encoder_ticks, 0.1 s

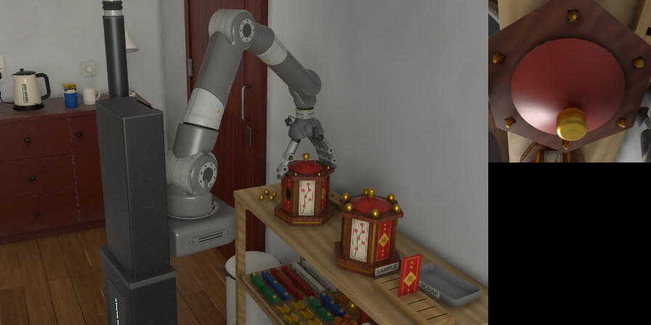R joints -22 22 -4 104 -15 59 4, 569 165 177, 5 0 -100, 100 -4 5, 152, tips 0 -97 174, 30 92 177, 0 94 176, -30 92 177. Torso joints 746. Base. Camera -559 -1283 826, 49 81 -33, 85 -52 0
1801,2300,2004,3237,1872,2722,2095,152,0,-97,174,30,92,177,0,94,176,-30,92,177,746,0,0,2048

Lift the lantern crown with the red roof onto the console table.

1801,2302,2004,3239,1874,2715,2097,152,0,-99,172,30,91,177,0,89,178,-30,91,177,746,0,0,2048
